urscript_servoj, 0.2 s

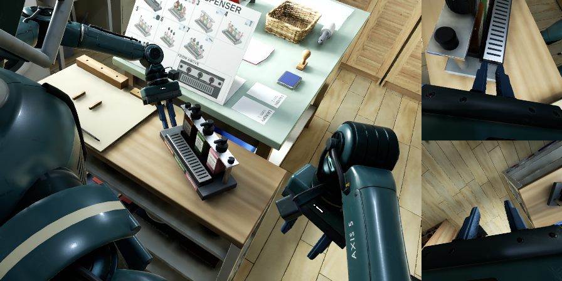R joints 102 76 -80 118 -77 108 -135, 359 -340 1075, 0 0 -100, 1 100 0, 46. L joints 72 46 -91 71 129 -66 88, 507 180 852, -12 -69 -71, -98 19 -1, 16. Torso joints 389. Base. Camera 5 -396 1536, 57 46 -69, 73 -66 16
servoj([1.7822, 1.3239, -1.3945, 2.0554, -1.3358, 1.8811, -2.3594]) # right
rq_move(149) # right
servoj([1.2489, 0.7962, -1.5798, 1.2446, 2.2569, -1.1566, 1.5418]) # left
rq_move(218) # left
set_torso([0.389])
set_base([0.000, 0.000, 0.0000])

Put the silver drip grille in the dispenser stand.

servoj([1.3003, 0.8451, -1.5543, 1.2512, 2.2650, -1.2380, 1.5552]) # left
rq_move(139) # left
set_base([0.000, 0.000, 0.0001])
